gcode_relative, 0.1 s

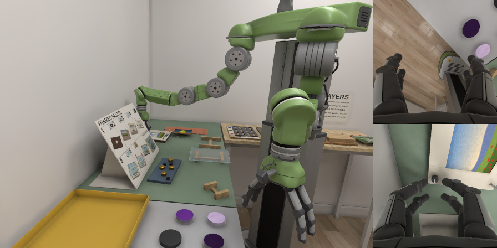R 448 -612 45, 4 7 -100, -90 44 0, 27, tips 18 -21 147, 18 22 147, -18 21 147, -18 -20 146. L 412 392 139, 0 0 -100, 17 -98 0, 126, tips 18 74 147, 18 -74 147, -18 -74 147, -18 74 147. Base. Camera 823 708 478, -44 -86 -26, -89 45 4

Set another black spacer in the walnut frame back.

T1 G91 G1 X0.0 Y-0.2 Z18.4 A0.0 B0.0 C0.0 S26.6
